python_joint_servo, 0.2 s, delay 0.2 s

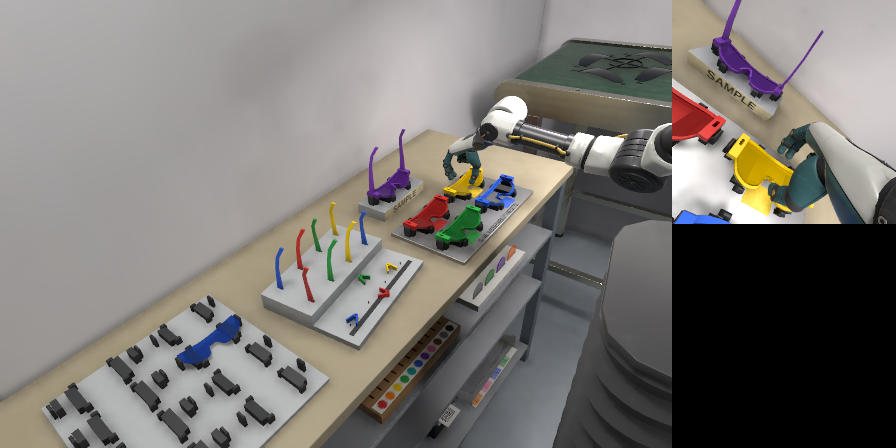R joints 19 38 74 31 -59 2, 510 -533 46, -2 -5 -100, 98 -20 -1, 43, tips 15 17 124, 24 75 125, 6 76 125, -10 41 61, -21 40 56. Torso joints 433. Base. Camera 190 590 697, 46 -69 -56, -86 -50 -9
arm.servo_j([0.325, 0.655, 1.287, 0.544, -1.027, 0.032])
arm.gripper.move(0.043)
arm.move_thumb(0.015, 0.017, 0.124)
arm.move_index(0.024, 0.075, 0.125)
arm.move_middle(0.006, 0.076, 0.125)
arm.move_ring(-0.010, 0.041, 0.061)
arm.move_little(-0.021, 0.040, 0.056)
torso.move(0.433)
base.move(0.000, 0.000, 0.000)

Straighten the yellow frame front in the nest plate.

arm.servo_j([0.300, 0.668, 1.317, 0.551, -1.030, 0.050])
arm.move_thumb(0.015, 0.018, 0.124)
arm.move_ring(-0.010, 0.040, 0.064)
arm.move_little(-0.021, 0.039, 0.059)
